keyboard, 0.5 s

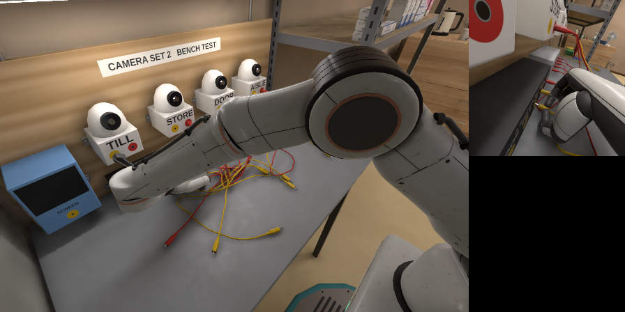R -163 533 524, -16 90 40, 69 -19 69, 0, tips 26 51 154, 26 77 156, 9 64 89, -15 62 79, -32 59 72. Base. Camera 1344, 0 63 78, 100 0 0

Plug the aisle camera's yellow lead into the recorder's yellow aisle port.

> a3 r8 w1 k1 q1 l1 index 1 -1 -1 little -1 1 -1
